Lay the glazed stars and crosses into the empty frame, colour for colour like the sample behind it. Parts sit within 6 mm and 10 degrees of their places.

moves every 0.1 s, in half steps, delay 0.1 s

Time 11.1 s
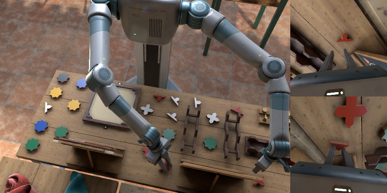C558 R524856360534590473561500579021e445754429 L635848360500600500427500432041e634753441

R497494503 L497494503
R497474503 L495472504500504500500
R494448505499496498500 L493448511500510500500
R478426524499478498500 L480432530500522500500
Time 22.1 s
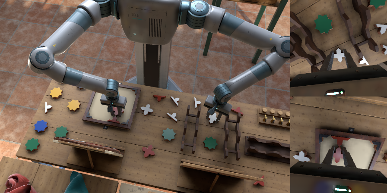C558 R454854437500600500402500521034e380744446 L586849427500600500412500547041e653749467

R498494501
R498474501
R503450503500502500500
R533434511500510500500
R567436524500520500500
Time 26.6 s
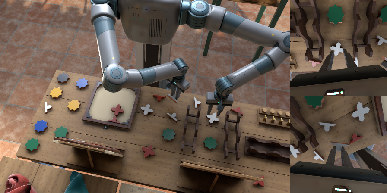C558 R536845461500600499426501568021e460757431 L587843434500600499400500504041e656748473

R432492481501444502500 L510494555500424500500
R434496480501444502500 L511496556502424499500
R435496482500442500500 L512496555502424499500
R433498483500442500500 L515498552500426500500
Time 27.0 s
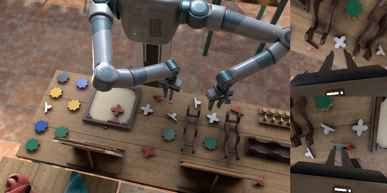C558 R525843458500600500409500541021e450753429 L589843442500600500407500463041e659747480

R432498481500442500500 L521498550500426500500
R432498481501444502500 L527498548500426500500
R432498481498444501500 L533498543500424500500
R433498483500442500500 L538498536500424500500
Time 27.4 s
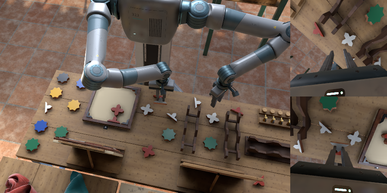C558 R515843455500600500400500510021e440749429 L593843450500600500430500429041e662746488

R433498483500442500500 L544498528500426500500
R433500483500442500500 L550498518500426500500e511490566
R435498482500442500500e443470506 L553498510500426500500e508492562
R434498480498442501500e444466505 L552498503500426500500e505494556
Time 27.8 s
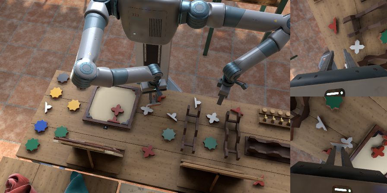C558 R504843452501600500403501478021e429746429 L600843454500600500465500406041e664744499

R432498481498442501500 L553498497500426500500e503494547
R432498481500444500500 L552498493500426500500e501496538
R433500483500444500500 L551498489500424500500e501498533
R432498481500444500500 L551498486500426500500e500500528
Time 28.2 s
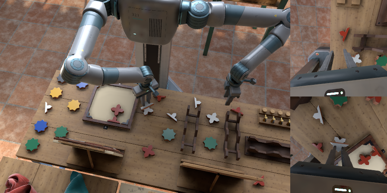C558 R494843449500600500415500448021e420740430 L609843453500600500506500400041e665743508

R434498480500442500500 L551498486500426500500
R435498482500442500500 L552500485499426498500
R433498483500442500500 L551502486499426498500
R433498483498442501500 L551504486499426498500
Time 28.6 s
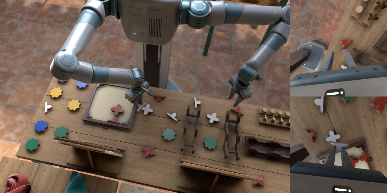C558 R483843445501600501435501424021e410736433 L617843451500600500546500411041e665743512

R432502481498442501500 L547508487500428500500
R435504482498444501500 L542512488500432500500
R442510484500448500500 L532518491500442500500e497508497
R453516487500456500500 L522520495499452498500
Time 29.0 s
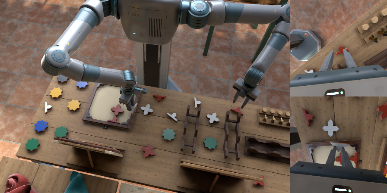C558 R473844442500600500463500407021e401733436 L625845448500600500577501436041e665742515

R471520493500470500500 L512520498499470498500
R485518497 L504518502499484498500
hold
R497506503500498500500 L498506501500498500500
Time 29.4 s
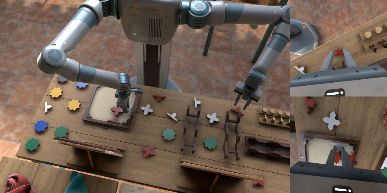C558 R468847440500600500478500402021e397733438 L627848448500600500587500451041e665743514

L498500501
hold
hold
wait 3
R500512503 L498512501
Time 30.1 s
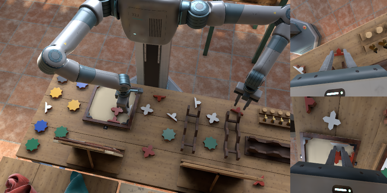C558 R468848441500600500479500402021e397734438 L627849448500600500587500451041e665743514

R500526503 L498528501
R500536503e510528494 L500540503
R498536501e510522494 L498542501
R498526501e507520496 L498532501
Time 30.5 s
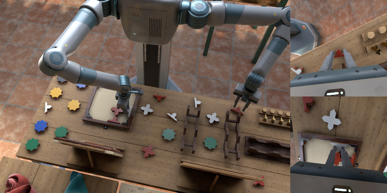C558 R468852441500600501479501402021e397736437 L627853448500600500587500451041e665743511

R498514504499498498513e504514499 L500520503499500498469
hold
hold
R498500501500500500500
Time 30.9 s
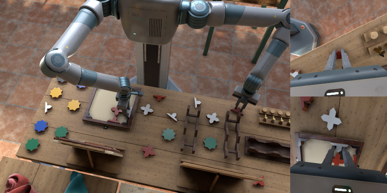C558 R468854441500600500480500402034e398739437 L627857448500600500587500451021e665744509

R498494501 L497494503
R498474501 L497474503
R496450501500504500500 L498444501
R484438503500516500500 L498408501500504500500e500500547
R470440505500532500500 L493382501500510500500
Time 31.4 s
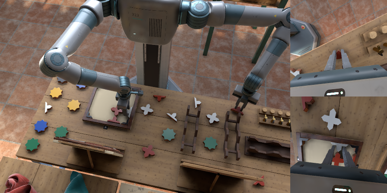C558 R468852441500600500479500402034e398736437 L627854448500600500587500451021e665743510

R451456507500542500500 L468374493500524500500
R438470508500548500508 L439384486500538500500
R430484507500550500500 L403418475502550499500
R427492507500550500500 L378452467502556499500
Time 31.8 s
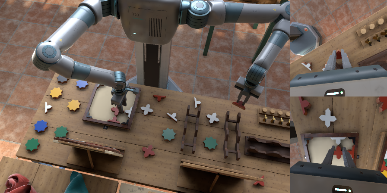C558 R462843441500600500460500408034e389731441 L624835447500600499582499443021e665743517

R427498507500550500500e434498543 L361478463503558500500
R428498508500550500500e434500545 L356492462501558502500
R428498508500550500500e429514552 L354496463500558503500
R427498509500550500500e421534561 L354498463498556501500
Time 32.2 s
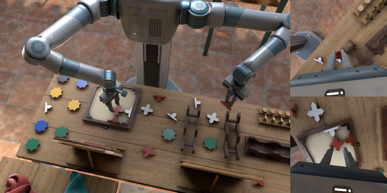C558 R450843442501600500436501423042e378731449 L603830441501600500560500420021e664743497

R426498508500550500500e425532563 L354498463498556501500
R424500509500550500500 L353496462500556500500e423506325
R426500508500550500500 L353498462500558500500e410504328
R427500509500550500500 L353498462501558502500e402500337
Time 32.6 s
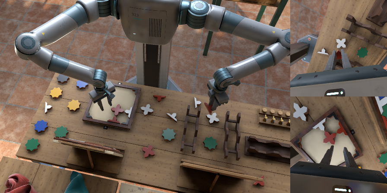C558 R439843443501600500417501444042e365735459 L580830434501600500532500405021e655745470

R428498508500548500500 L354498463500558503500e391500349
R427498507498548501500 L354496463500556503500
R427498507501550502500 L352496470498556501500
R427498507501550502500e447522571 L351498479498556501500
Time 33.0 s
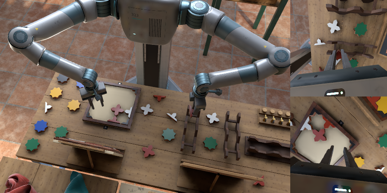C558 R427843444501600500405501468042e356735469 L557830428500600500500500400021e638745444

R428498508500550500500e448526575 L349498491498558501500
R427500509500550500500e451530578 L350498506498558501500
R427500509498550501500e458518572 L352498523500556500500
R427500509498550501500e466508565 L358498539500556500500
